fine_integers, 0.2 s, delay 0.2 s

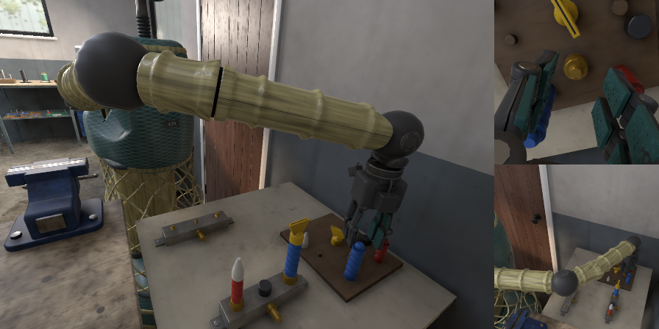R 903 81 89, 1 0 -100, 73 69 0, 44. Base. Camera 1009 -400 434, -64 64 -41, 69 72 5
90300,8146,8887,12371,28784,13,4436,0,0,0

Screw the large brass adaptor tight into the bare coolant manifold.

90376,8124,4575,12372,28786,13,4436,16,0,1
